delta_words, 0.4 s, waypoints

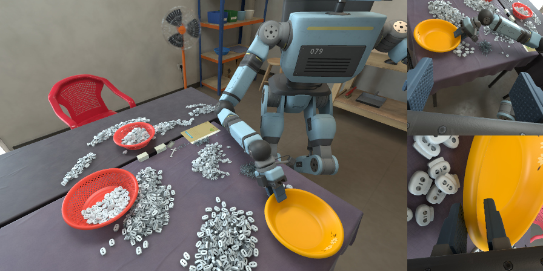R 251 606 430, 35 73 -59, 36 -68 -64, 24. L 655 277 554, -92 35 -17, -22 -10 97, 94. Camera 650, -1 61 79, 100 1 0

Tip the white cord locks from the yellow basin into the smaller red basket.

R left 12 up 26 away 21 L right 0
